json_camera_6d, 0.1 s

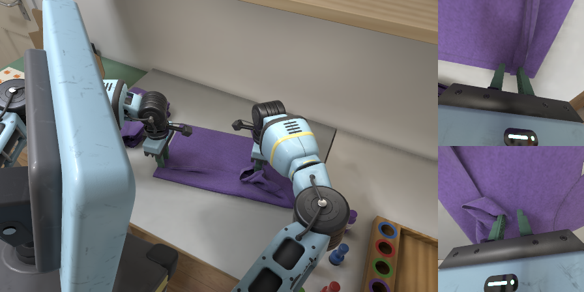R 124 60 923, -2 67 74, 27 -71 65, 26. L -174 43 930, -1 67 74, -27 71 -65, 26. Base. Camera 743, 2 -67 -74
{"right": {"position": [0.124, 0.060, 0.923], "rotation": [-0.963, -0.211, 0.165, 0.267, -0.710, 0.652], "gripper": 0.026}, "left": {"position": [-0.174, 0.043, 0.930], "rotation": [0.962, 0.210, -0.176, -0.273, 0.711, -0.647], "gripper": 0.026}, "base": [0.000, 0.000, 0.000]}

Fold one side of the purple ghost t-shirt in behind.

{"right": {"position": [0.126, 0.054, 0.929], "rotation": [-0.963, -0.211, 0.165, 0.267, -0.710, 0.651], "gripper": 0.026}, "left": {"position": [-0.171, 0.036, 0.936], "rotation": [0.962, 0.211, -0.175, -0.274, 0.713, -0.646], "gripper": 0.026}, "base": [0.000, 0.000, 0.000]}
